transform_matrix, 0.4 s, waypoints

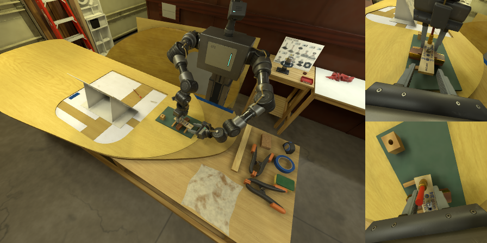R 608 -45 80, -1 -8 -100, -99 14 0, 37. L 624 64 76, -13 -90 -43, -99 14 0, 54. Base. Camera 1210 290 892, -56 -29 -77, -51 86 4
right matrix: -0.140 -0.990 -0.007 0.608 -0.987 0.140 -0.076 -0.045 0.076 -0.003 -0.997 0.080; gripper: 0.037
left matrix: -0.058 -0.990 -0.128 0.624 -0.422 0.140 -0.896 0.064 0.905 0.002 -0.426 0.076; gripper: 0.054
base: 0.000 0.000 0.000

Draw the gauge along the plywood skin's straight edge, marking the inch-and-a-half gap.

right matrix: 0.165 -0.986 0.010 0.588 -0.984 -0.165 -0.073 -0.044 0.073 0.002 -0.997 0.136; gripper: 0.025
left matrix: -0.059 -0.990 -0.127 0.632 -0.420 0.140 -0.896 0.130 0.905 0.001 -0.425 0.142
